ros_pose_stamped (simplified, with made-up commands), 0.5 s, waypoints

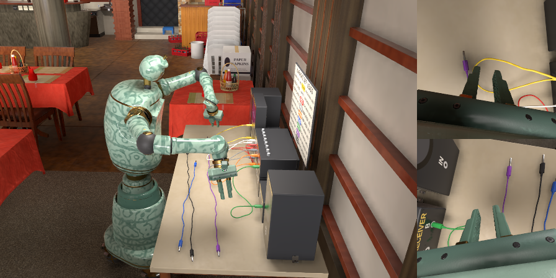R 528 -598 156, 18 -44 -88, -91 -42 2, 24. L 465 213 126, 12 46 -88, 96 -28 -2, 24. Base. Camera 503 -1852 1013, -4 90 -43, 100 4 0
right_pose: {position: {x: 0.5281, y: -0.5982, z: 0.1564}, orientation: {x: 0.818, y: -0.522, z: 0.199, w: 0.139}}
right_gripper: {position: 0.0236}
left_pose: {position: {x: 0.4646, y: 0.2126, z: 0.1265}, orientation: {x: -0.777, y: -0.579, z: -0.192, w: 0.154}}
left_gripper: {position: 0.0242}
base: {forward: 0.0000, left: 0.0000, turn_left: 0.000}

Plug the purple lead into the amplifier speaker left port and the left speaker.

right_pose: {position: {x: 0.4968, y: -0.7443, z: 0.0611}, orientation: {x: 0.714, y: -0.650, z: 0.186, w: 0.183}}
left_pose: {position: {x: 0.4127, y: 0.2394, z: 0.0627}, orientation: {x: -0.651, y: -0.714, z: -0.174, w: 0.192}}
